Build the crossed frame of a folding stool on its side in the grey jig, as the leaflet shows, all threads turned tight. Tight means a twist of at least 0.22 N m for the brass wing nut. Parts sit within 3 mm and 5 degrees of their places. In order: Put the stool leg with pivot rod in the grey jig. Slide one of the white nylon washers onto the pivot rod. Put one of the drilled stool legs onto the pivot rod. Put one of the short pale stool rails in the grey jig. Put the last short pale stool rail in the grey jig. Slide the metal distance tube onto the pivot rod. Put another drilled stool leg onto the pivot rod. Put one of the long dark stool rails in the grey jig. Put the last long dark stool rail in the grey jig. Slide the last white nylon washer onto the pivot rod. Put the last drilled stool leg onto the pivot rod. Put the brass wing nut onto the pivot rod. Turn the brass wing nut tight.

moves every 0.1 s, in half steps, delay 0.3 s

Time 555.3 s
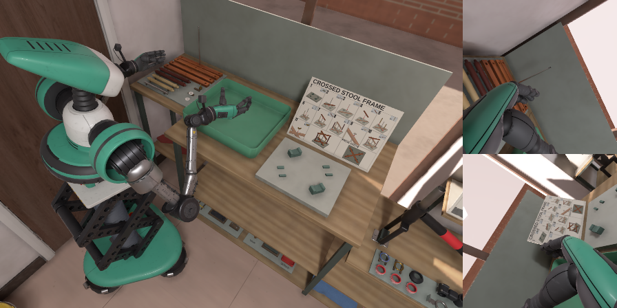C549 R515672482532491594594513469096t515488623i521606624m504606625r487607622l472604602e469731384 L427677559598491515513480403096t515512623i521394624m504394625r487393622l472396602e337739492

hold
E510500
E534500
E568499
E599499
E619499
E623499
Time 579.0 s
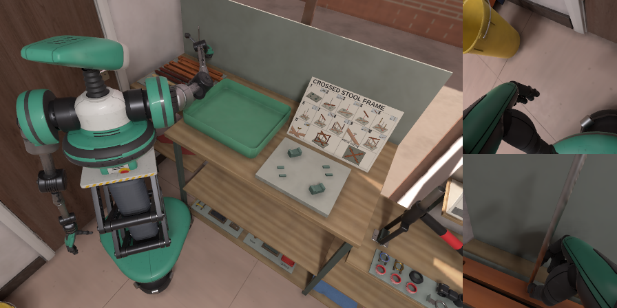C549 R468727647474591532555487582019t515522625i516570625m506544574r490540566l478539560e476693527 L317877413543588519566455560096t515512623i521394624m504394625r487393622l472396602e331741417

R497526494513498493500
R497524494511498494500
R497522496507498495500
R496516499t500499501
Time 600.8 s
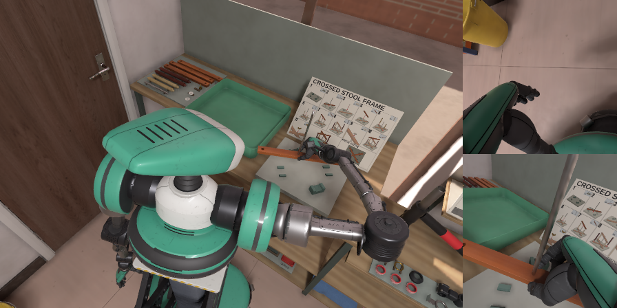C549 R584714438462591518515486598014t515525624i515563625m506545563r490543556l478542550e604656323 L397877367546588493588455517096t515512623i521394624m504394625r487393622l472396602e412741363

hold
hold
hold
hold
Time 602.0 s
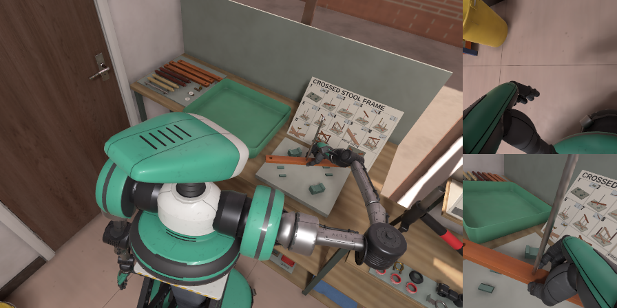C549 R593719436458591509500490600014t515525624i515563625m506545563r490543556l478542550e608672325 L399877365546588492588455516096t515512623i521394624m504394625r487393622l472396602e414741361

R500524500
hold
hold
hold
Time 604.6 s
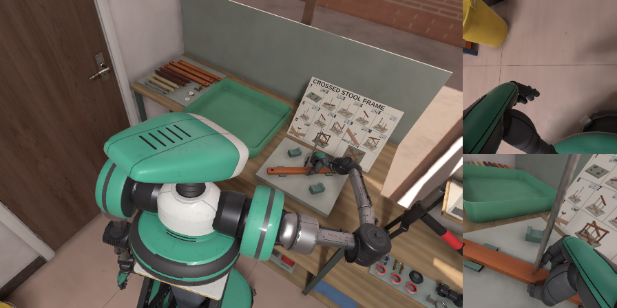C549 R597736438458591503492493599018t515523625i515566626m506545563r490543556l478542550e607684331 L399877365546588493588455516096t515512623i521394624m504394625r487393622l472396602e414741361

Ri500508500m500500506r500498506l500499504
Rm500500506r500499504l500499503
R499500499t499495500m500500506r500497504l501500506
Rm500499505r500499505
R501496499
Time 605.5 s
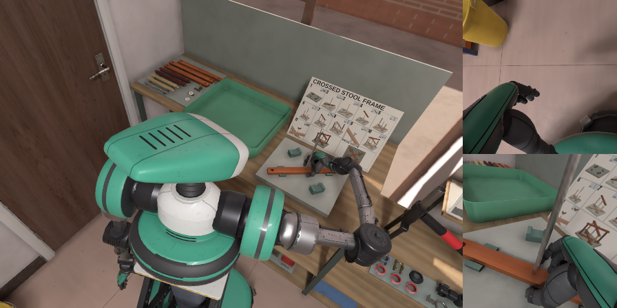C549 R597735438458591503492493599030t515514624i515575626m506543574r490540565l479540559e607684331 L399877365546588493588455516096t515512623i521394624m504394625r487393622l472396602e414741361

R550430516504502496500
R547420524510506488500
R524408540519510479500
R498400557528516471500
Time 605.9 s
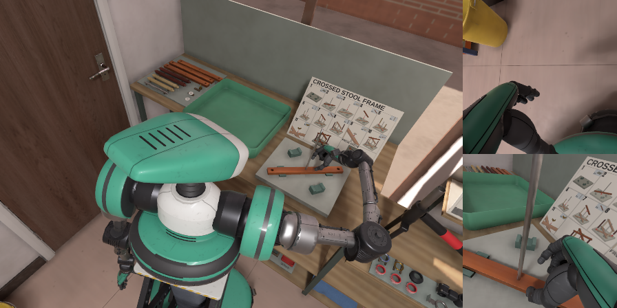C549 R605724439458591504492492599027t515517624i515575626m506543574r490540566l479539560e608683332 L399877365546588493588455516096t515512623i521394624m504394625r487393622l472396602e414741361

R483400563532518464500
R478402564534518463500
R477404566535520464500
R477406566535520464500
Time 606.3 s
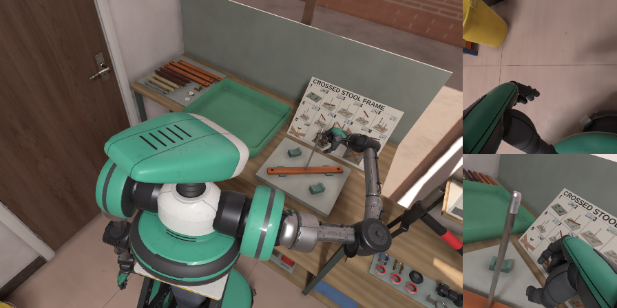C549 R609704450475594522499477597027t515518624i515575626m506543574r490540566l479539560e608682335 L399877365546588493588455516096t515512623i521394624m504394625r487393622l472396602e414741361

R476412562532518467500
R477422557529516470500
R480434549526514472500
R485444542522512477500
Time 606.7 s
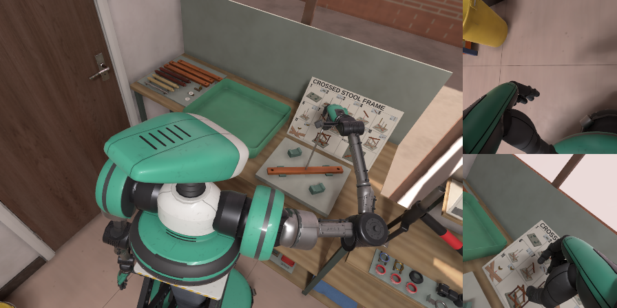C549 R606684464505589546502454589027t515518624i515575626m506543574r490540566l479539560e608682341 L399877365546588493588455516096t515512623i521394624m504394625r487393622l472396602e414741361

R489456532516508482500
R492468524512506486500e493500528
R495484513507504490500
R497494506
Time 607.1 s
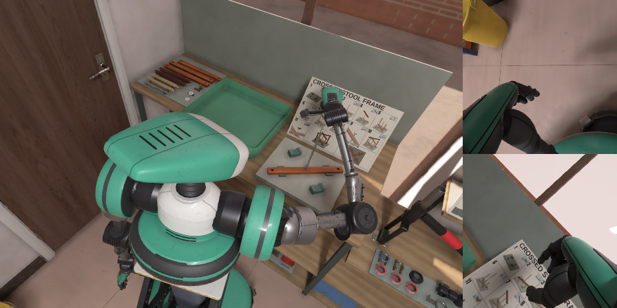C549 R603671474523578558501440580027t515518624i515575626m506543574r490540566l479539560e606685352 L399877365546588493588455516096t515512623i521394624m504394625r487393622l472396602e414741361

hold
hold
hold
Rt500497501i500504501
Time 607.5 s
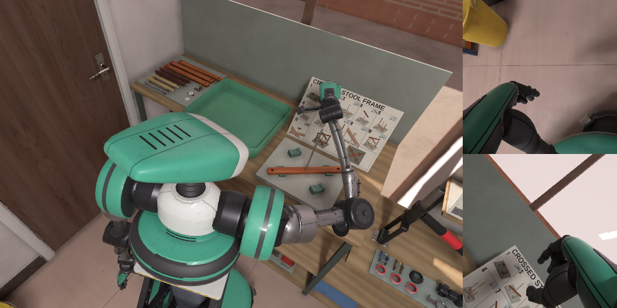C549 R603666478530572562499435576027t515518624i515575626m506543574r490540566l479539560e605686356 L399877365546588493588455516096t515512623i521394624m504394625r487393622l472396602e414741361

Rt500488501i499514501
Rt500478500i500522500
Rt500475498i500523498
Rt500481497i501517497
hold
Rt500496499
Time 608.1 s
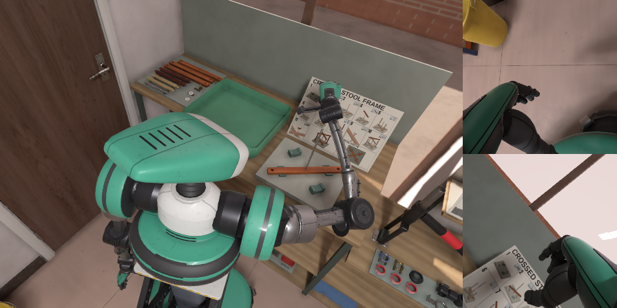C549 R603666478530572562499435576044t515507626i515589627m506543574r490540566l479539560e605686356 L399877365546588493588455516096t515512623i521394624m504394625r487393622l472396602e414741361

hold
hold
hold
B501501501
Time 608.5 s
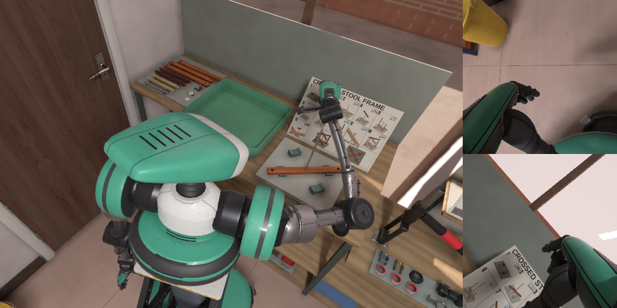C549 R603666478530572562499435576072t515488623i516605624m506543574r490540566l479539560e605686356 L399877365546588493588455516096t515512623i521394624m504394625r487393622l472396602e414741361

B505506505
B512513511
B519521518
B526528525
R495502507 B531534531
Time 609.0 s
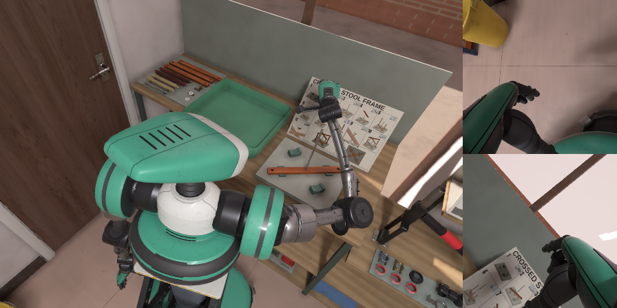C549 R601666480529572563498435576072t515488623i516605624m506543574r490540566l479539560e604686358 L398877366546588493588455516096t515512623i521394624m504394625r487393622l472396602e413741362

B535540535
B539544539
R496498501500500500500 B542547541
B543549543
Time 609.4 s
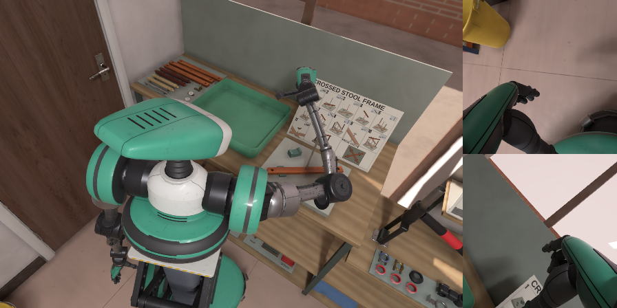C549 R580667504524573564492435576072t515488623i516605624m506543574r490540566l479539560e595686379 L387877374547588497586455523096t515512623i521394624m504394625r487393622l472396602e404741370

B542549543
B541547542
B539544539
B536540535
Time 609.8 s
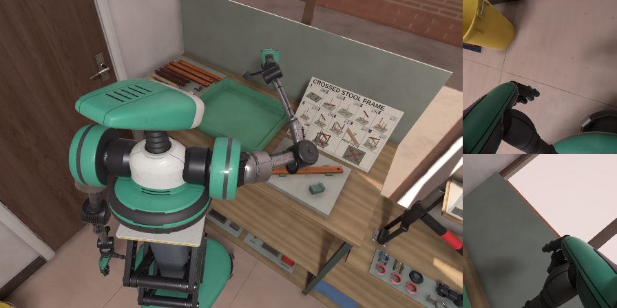C549 R544667538516573567483435574072t515488623i516605624m506543574r490540566l479539560e575686415 L368877385547588502583455534096t515512623i521394624m504394625r487393622l472396602e386741383

B531535531
B526528525
B519521519
B512513512
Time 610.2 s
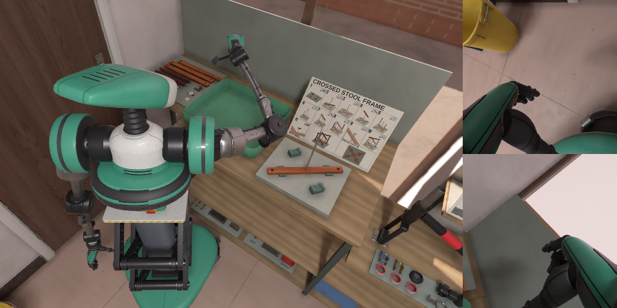C549 R508667565509573568475435572072t515488623i516605624m506543574r490540566l479539560e552686446 L351878392547588508578455543096t515512623i521394624m504394625r487393622l472396602e368741393

B505506505
hold
hold
hold
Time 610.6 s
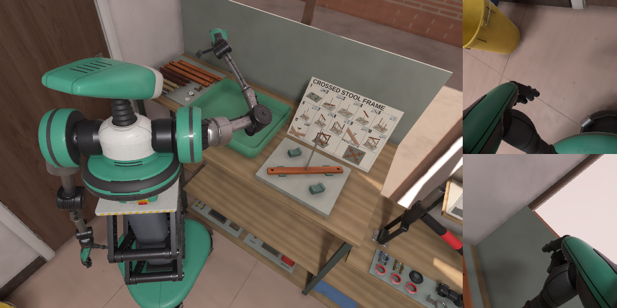C549 R491667575506573568471436571072t515488623i516605624m506543574r490540566l479539560e539686461 L343878395546588510576455547096t515512623i521394624m504394625r487393622l472396602e358741397

hold
R487520501491500506500t500508502i499498501
R480540499483500511500t500513502i499492502
R474558500476500516500t500515500i499489501
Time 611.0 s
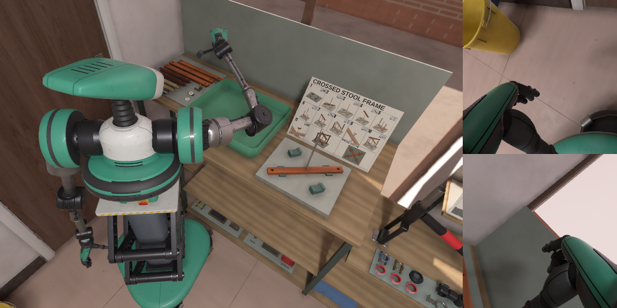C549 R492666574505572569471435571072t515488623i516605624m506543574r490540566l479539560e538686462 L343877395546588510576455547096t515512623i521394624m504394625r487393622l472396602e358741397

R466568501471498520500t500512496i500487500
R460582501465498525500t500509491i500489494
R455592501461498526500t501512483i500488487
R453598502459498527500i501488483
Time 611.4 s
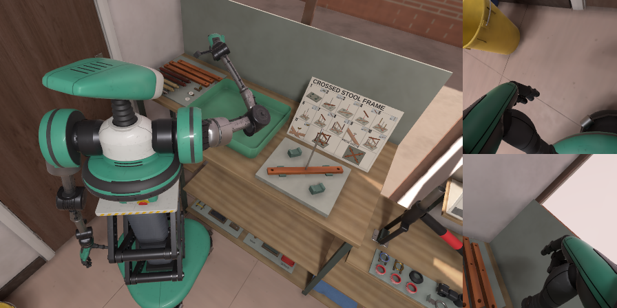C549 R487676574498581558477443579053t515502624i515595626m506543574r490540566l479539560e536687463 L343877395546588510576455547096t515512623i521394624m504394625r487393622l472396602e358741397

R453602502458500530500t501511490i502490488
R451604502456500530500t500504497i502492495
R453604502457498528500t500504499i500497499e465524520
R457596500463498526500t500501500i500498499e466522518
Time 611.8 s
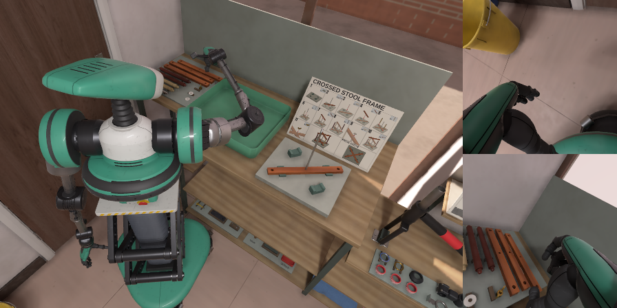C549 R476697573480592533485464592031t516515608i515578610m506543574r490540566l479539560e531692467 L343877395546588510576455547096t515512623i521394624m504394625r487393622l472396602e358741397

R463588500468500522500t500506499i500494498m500500498r500500498l500500498e467524515
R472578500476500516500t500502500i500498500m500500501r500501500l500499500e471522509
R483570500485500510500t500503499i500496499m500500499r500500499l500500499
R494554500493500505500t500498500i499502501m500500501r500500501l500500501
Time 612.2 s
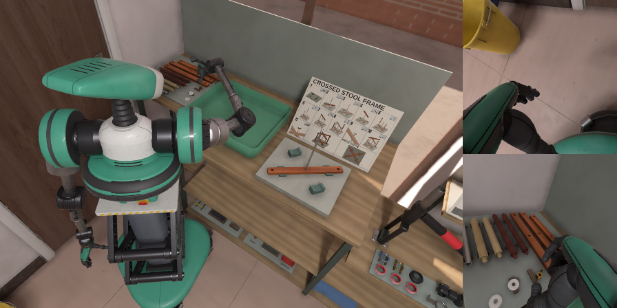C549 R467716572463593507489488599024t516520606i516574608m506543574r490540566l479539560e524698472 L343877395546588510576455547096t515512623i521394624m504394625r487393622l472396602e358741397

R497542499t501499500i500502500
R499522498500500500500
R500506500i500501500
hold
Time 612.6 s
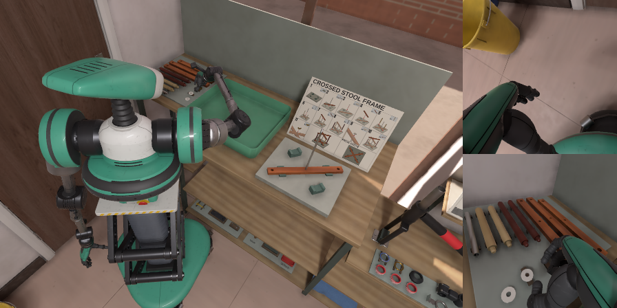C549 R463732572455589495489500599020t516522606i517570607m506543574r490540565l478539559e519702473 L343877395546588510576455547096t515512623i521394624m504394625r487393622l472396602e358741398

hold
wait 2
R484510504
R471522507
R469528508
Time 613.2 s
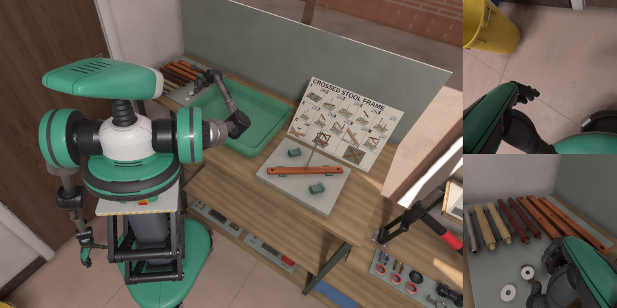C549 R463734572455589495489500599021t517522606i517572607m506543574r490540566l478539560e518703472 L343877395546588510576455547096t515512623i521394624m504394625r487393622l472396602e358741398

R477526507
R489524504
R496522500
R499520498
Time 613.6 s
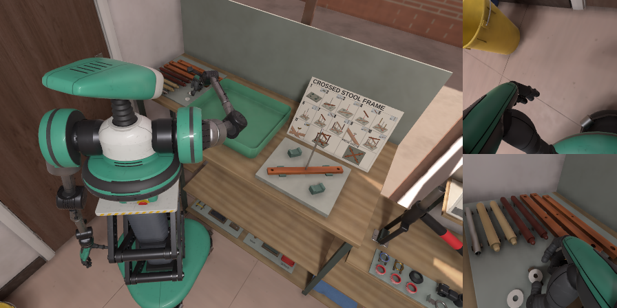C549 R457738573455589495489500599021t517522606i517572607m506543574r490540566l478539560e515705474 L343877395546588510576455547096t515512623i521394624m504394625r487393622l472396602e358741398

R500516500
R500508500
R500502500
hold
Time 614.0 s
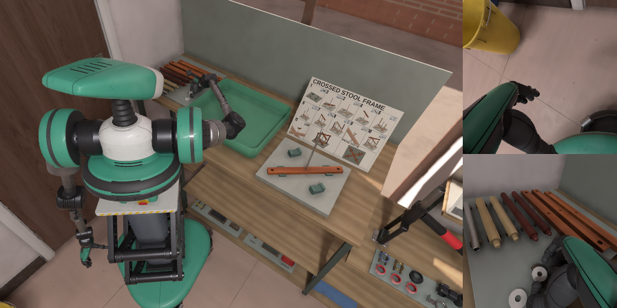C549 R456743573455589495489500599021t517522606i517572607m506543574r490540566l478539560e513707474 L343877395546588510576455547096t515512623i521394624m504394625r487393622l472396602e358741398

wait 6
Rt500505500i500495500
hold
hold
Ri500495500
Rt500501500
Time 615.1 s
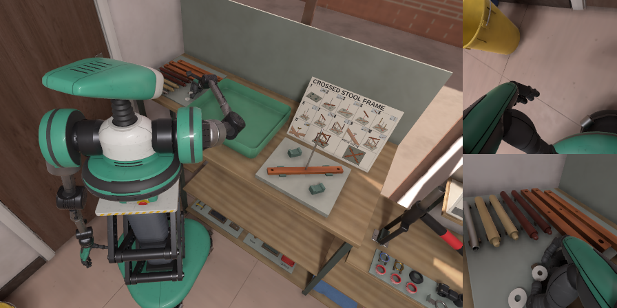C549 R456744573455589495489500599020t517522606i517571607m506543574r490540566l478539560e513707474 L343877395546588510576455547096t515512623i521394624m504394625r487393622l472396602e358741398

Rt500502500i500495500
Rt500499500i500499500
Rt500501499i500498499m500500499r500500499l501500499
Rt500504498i501496497m500500497r500500497l501500497
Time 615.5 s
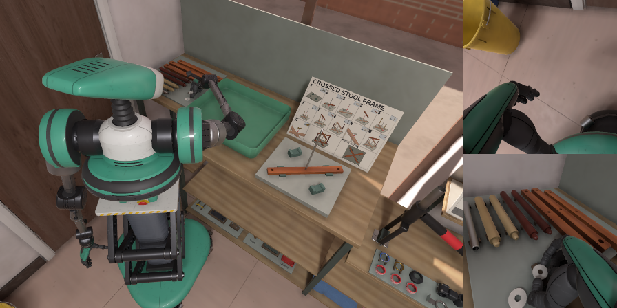C549 R456744573455589495489500599013t517527606i517565608m506543574r490540566l478539560e513707474 L343877395546588510576455547096t515512623i521394624m504394625r487393622l472396602e358741398

Rt500505498i501495497
R498488501t501506499i501494498m500500497r500500497
R500466500m500500497r500500497l501500498
R502442499501500502500m500500497l501500498
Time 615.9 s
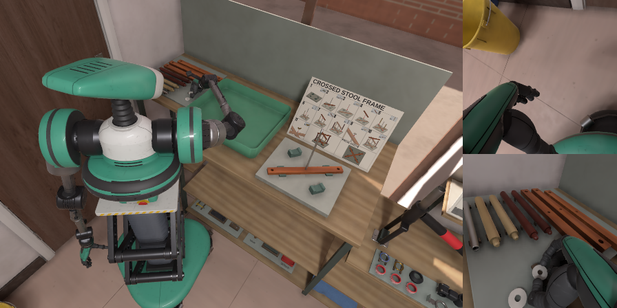C549 R456744573455589495489500599012t517527606i518564607m506544573r490540565l479539559e513707474 L343877395546588510576455547096t515512623i521394624m504394625r487393622l472396602e358741398

R507426497i501494498m500500497r500500497l500500498
R520416492503500501500t500507497i501493498m500500497r500500497l500500498
R541412484504502500500
R558412477504502500500t500506497m500500497r500501498l500501498e551470482
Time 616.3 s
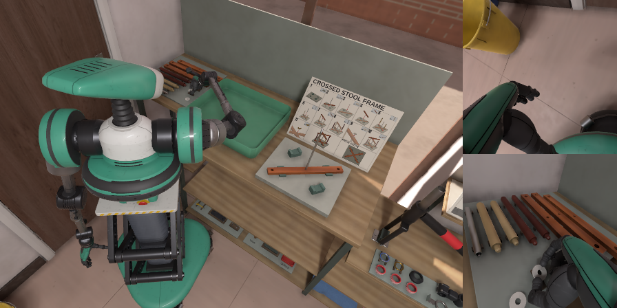C549 R456737573455589495489500599010t518528607i518563607m507544569r490540561l479539555e514705474 L343877395546588510576455547096t515512623i521394624m504394625r487393622l472396602e358741398

R565414474504500500500e553468477
R569414472505500502500
R569414472505502502500m500501498r499501499l500501499
R569416472505502502500
